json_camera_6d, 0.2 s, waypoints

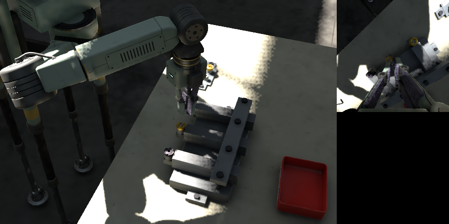R 42 -14 1106, 0 72 70, 85 -37 38, 8. Base. Camera 895, 0 -72 -70
{"arm": {"position": [0.042, -0.014, 1.106], "rotation": [-0.530, -0.591, 0.608, 0.848, -0.368, 0.382], "gripper": 0.008}, "base": [0.000, 0.000, 0.000]}

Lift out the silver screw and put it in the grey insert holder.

{"arm": {"position": [0.061, -0.049, 1.142], "rotation": [-0.504, -0.607, 0.615, 0.864, -0.352, 0.361], "gripper": 0.000}, "base": [0.000, 0.000, 0.000]}
